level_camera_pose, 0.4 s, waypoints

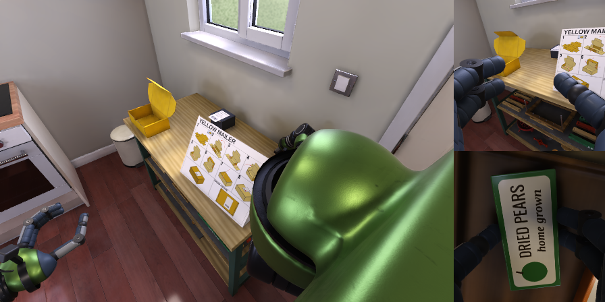R 307 758 768, 15 98 15, 84 -4 -54, 48, tips 0 -33 145, 12 32 147, -12 32 147. L -374 446 265, 17 -2 98, 95 26 -16, 45, tips 0 32 146, 12 -30 147, -12 -30 147. Base. Head -52 42. Camera 782, 0 67 74, 100 0 0
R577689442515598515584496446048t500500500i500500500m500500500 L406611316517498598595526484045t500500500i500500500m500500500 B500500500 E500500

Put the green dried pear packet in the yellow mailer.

R574679439504599517582507443033t500509498i500492498m500492499 L406612316517498598595526484045
